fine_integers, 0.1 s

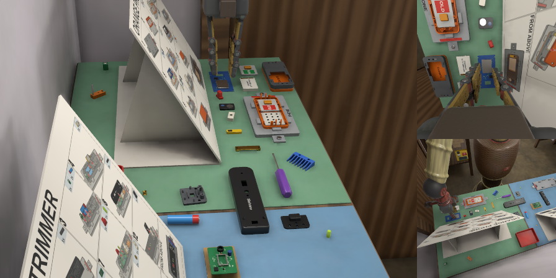R 399 -555 851, 0 0 -100, 97 -24 0, 27. Base. Camera 839 571 1418, -29 -80 -53, -94 33 2
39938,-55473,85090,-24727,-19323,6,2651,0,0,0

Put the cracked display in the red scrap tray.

39258,-53572,86951,-26687,-16500,6,1601,3,8,2
